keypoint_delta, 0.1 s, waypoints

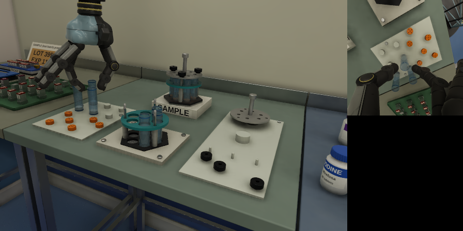R -218 197 705, -4 100 -4, -83 -6 -56, 33, tips 0 -29 176, 30 125 157, 0 27 178, -30 124 157. Camera 295, 2 37 93, 100 -4 0

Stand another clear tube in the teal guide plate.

R500510500504500502496500498t500499500i500500500m500500500r500499500
